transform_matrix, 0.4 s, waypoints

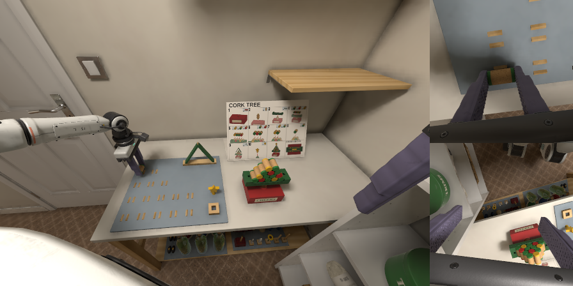R 310 -200 384, 0 0 -100, 0 100 0, 128. L 432 507 39, 0 0 -100, -91 -42 0, 43. Base. Head 20 41. Camera 149 30 572, 71 26 -66, 35 -94 0
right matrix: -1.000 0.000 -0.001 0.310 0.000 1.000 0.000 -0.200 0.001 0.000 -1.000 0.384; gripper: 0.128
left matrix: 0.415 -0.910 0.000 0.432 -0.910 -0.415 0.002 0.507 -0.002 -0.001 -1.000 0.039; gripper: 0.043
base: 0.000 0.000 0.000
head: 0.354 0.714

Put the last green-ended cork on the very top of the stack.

right matrix: -1.000 0.000 0.000 0.310 0.000 1.000 0.000 -0.200 0.000 0.000 -1.000 0.384
left matrix: 0.414 -0.910 -0.002 0.458 -0.910 -0.414 0.003 0.373 -0.003 0.000 -1.000 0.112; gripper: 0.031
